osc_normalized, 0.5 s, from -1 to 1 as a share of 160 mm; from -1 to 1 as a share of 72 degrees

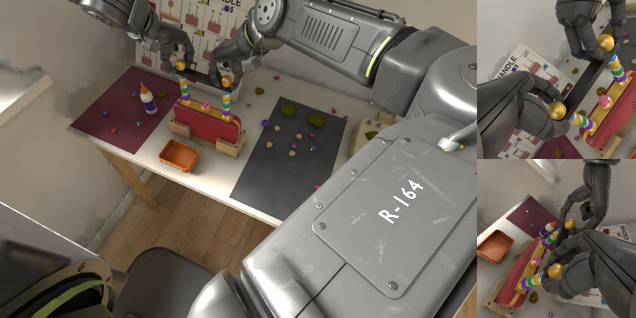R 529 -36 254, 0 -2 -100, 10 99 -2, 23, tips 12 23 104, 21 58 105, 4 59 105, -8 36 47, -19 35 42. L 527 87 253, -1 1 -100, -95 30 1, 25, tips 12 -23 104, 20 -60 105, 5 -60 105, -9 -36 47, -18 -35 43. Base. Camera 149 -219 644, 47 17 -87, 41 -91 4

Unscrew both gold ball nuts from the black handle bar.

[-0.003, 0.005, -0.001, 0.000, 0.004, -0.606, 0.12, 0.000, -0.023, 0.003, 0.000, 0.023, -0.003, 0.010, 0.020, 0.005, 0.001, -0.009, 0.039, 0.000, -0.009, 0.037, 0.010, 0.007, -0.002, -0.001, 0.001, -0.610, 0.17, 0.000, 0.019, 0.006, -0.004, -0.017, -0.001, 0.002, -0.020, 0.003, 0.001, 0.015, 0.048, -0.002, 0.009, 0.039, 0.000, 0.000, 0.000]
